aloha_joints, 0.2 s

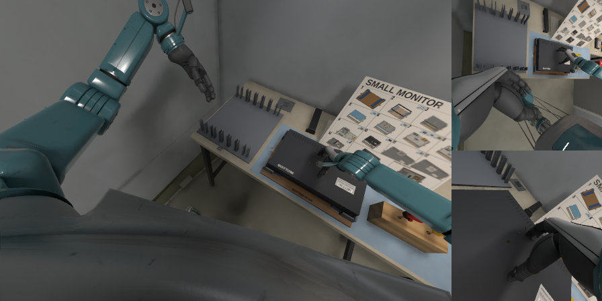R joints 43 49 -70 92 22 -50 65, 501 -286 67, 1 0 -100, 100 -8 1, 89, tips 15 -6 124, 21 99 125, 4 97 124. L joints 62 32 -33 74 96 -112 61, 447 172 370, -72 -62 -31, -52 19 83, 38, tips 15 -20 124, 21 -73 125, 4 -73 125. Torso joints 429. Base. Head 16 58. Camera 98 19 663, 51 14 -85, 27 -96 0
[1.080, 0.558, -0.569, 1.297, 1.669, -1.954, 1.069, 0.40, 0.015, -0.020, 0.124, 0.021, -0.073, 0.125, 0.004, -0.073, 0.125, 0.753, 0.856, -1.227, 1.603, 0.389, -0.879, 1.132, 0.93, 0.015, -0.006, 0.124, 0.021, 0.099, 0.125, 0.004, 0.097, 0.124, 0.429, 0.000, 0.000, 0.000, 0.272, 1.013]

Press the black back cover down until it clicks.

[1.085, 0.554, -0.572, 1.286, 1.666, -1.955, 1.066, 0.40, 0.015, -0.020, 0.124, 0.021, -0.073, 0.125, 0.004, -0.073, 0.125, 0.747, 0.839, -1.234, 1.562, 0.405, -0.857, 1.119, 0.94, 0.015, -0.006, 0.125, 0.021, 0.099, 0.126, 0.004, 0.100, 0.126, 0.428, 0.000, 0.000, 0.000, 0.273, 1.013]
